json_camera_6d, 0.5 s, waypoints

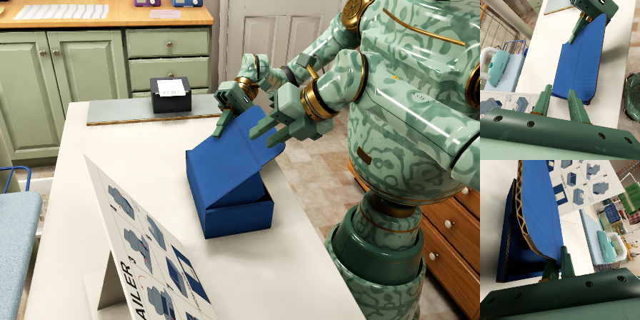R -47 -58 920, -41 83 -39, -53 -56 -64, 6. L 45 -43 735, -63 40 66, 77 34 53, 32. Base. Camera 606, 6 -82 -57
{"right": {"position": [-0.047, -0.058, 0.920], "rotation": [0.746, 0.055, -0.664, -0.528, -0.559, -0.639], "gripper": 0.006}, "left": {"position": [0.045, -0.043, 0.735], "rotation": [0.015, -0.852, 0.524, 0.774, 0.342, 0.534], "gripper": 0.032}, "base": [0.000, 0.000, 0.000]}

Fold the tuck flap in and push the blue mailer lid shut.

{"right": {"position": [-0.047, -0.057, 0.921], "rotation": [0.744, 0.050, -0.666, -0.533, -0.556, -0.638], "gripper": 0.000}, "left": {"position": [0.039, -0.112, 0.819], "rotation": [-0.072, -0.853, 0.518, 0.847, 0.221, 0.483], "gripper": 0.032}, "base": [0.000, 0.000, 0.000]}
